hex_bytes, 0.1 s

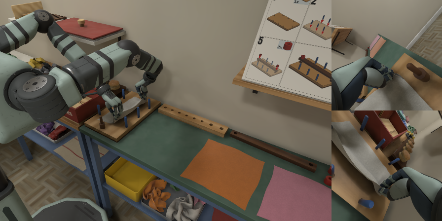R -108 624 989, 11 99 -6, -83 12 55, 0, tips 13 30 104, 18 39 104, 6 39 105, -11 38 103. L -220 623 822, 11 99 -8, -83 13 54, 0, tips 14 -39 101, 20 -46 107, 4 -43 104, -11 -38 102. Base. Camera 694, 1 58 81, 100 -2 0

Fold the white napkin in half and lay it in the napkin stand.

8027E9818800800800FFF8008008008008008008008008008008008008037F081680C7F7801FFF800800800800800800800800800800800800800800800
